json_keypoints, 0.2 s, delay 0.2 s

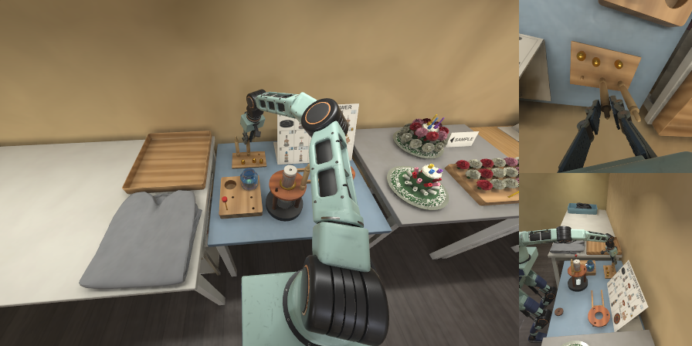R 765 131 128, 30 16 -94, -46 89 1, 23. Base. Camera -3 129 762, 64 -5 -76, -8 -100 0
{"arm": {"points": [729.0, 111.0, 240.7, 774.8, 111.4, 127.7, 754.9, 149.7, 128.0]}, "base": [0.0, 0.0, 0.000]}

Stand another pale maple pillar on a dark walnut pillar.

{"arm": {"points": [728.1, 111.2, 241.4, 772.5, 116.0, 128.9, 757.4, 145.2, 129.0]}, "base": [0.0, -0.2, 0.000]}
